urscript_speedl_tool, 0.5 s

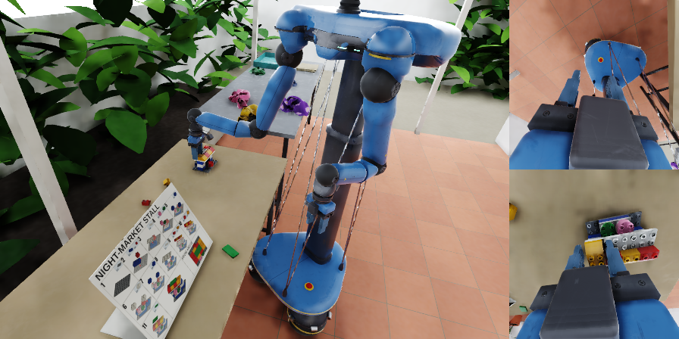R -265 807 1342, 0 100 0, 30 0 95, 42. L 263 752 788, 0 100 0, -58 0 82, 50. Base. Camera 898, 3 55 83, 100 -5 0

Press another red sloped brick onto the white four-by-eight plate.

speedl(in_tool([0.023, 0.106, -0.050, 0.00, 0.01, 0.08]), a=5) # right
rq_move(216) # right
speedl(in_tool([0.000, 0.000, 0.000, 0.00, 0.00, 0.00]), a=5) # left
rq_move(120) # left
set_base([0.000, 0.000, 0.000])
